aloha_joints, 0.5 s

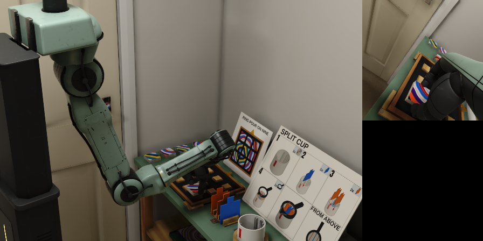R joints 14 11 99 40 -109 -82, 512 19 854, 0 0 -100, 14 99 0, 27, tips 20 24 148, 20 87 150, 8 54 76, -13 51 68. Torso joints 679. Camera -564 -1308 1962, 54 71 -44, 80 -60 1
[0.241, 0.188, 1.733, 0.692, -1.908, -1.429, 0.24, 0.020, 0.024, 0.148, 0.020, 0.087, 0.150, 0.008, 0.054, 0.076, -0.013, 0.051, 0.068, 0.679]

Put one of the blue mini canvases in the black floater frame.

[0.243, 0.192, 1.693, 0.687, -1.888, -1.449, 0.11, 0.021, 0.033, 0.148, 0.021, 0.077, 0.148, 0.008, 0.054, 0.076, -0.013, 0.050, 0.068, 0.679]
